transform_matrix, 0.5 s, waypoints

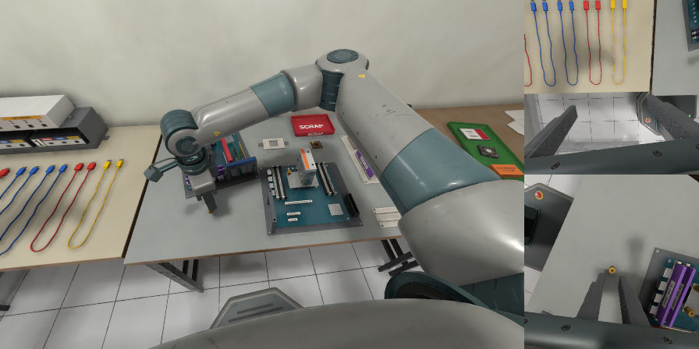R 448 77 56, 0 0 -100, 97 26 0, 26. L 426 493 306, 0 0 -100, 3 -100 0, 128. Base. Head -12 52. Camera 128 -11 564, 60 -13 -79, -20 -98 0
right matrix: -0.257 0.966 0.001 0.448 0.966 0.257 -0.002 0.077 -0.002 0.001 -1.000 0.056; gripper: 0.026
left matrix: 1.000 0.027 -0.001 0.426 0.027 -1.000 0.002 0.493 -0.001 -0.002 -1.000 0.306; gripper: 0.128
base: 0.000 0.000 0.000
head: -0.201 0.902

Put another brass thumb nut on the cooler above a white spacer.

right matrix: -0.304 0.953 0.003 0.446 0.953 0.304 0.006 0.087 0.005 0.004 -1.000 0.015
left matrix: 1.000 0.026 -0.001 0.426 0.026 -1.000 0.002 0.492 -0.001 -0.002 -1.000 0.306
